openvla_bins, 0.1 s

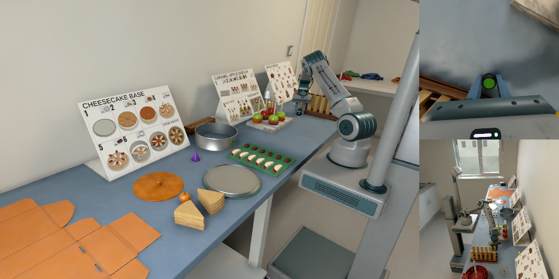R 586 -176 1692, -2 91 42, -97 -11 19, 32. Base. Camera 544, 3 -91 -42

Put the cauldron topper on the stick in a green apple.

127 122 124 128 128 128 51 128 128 128
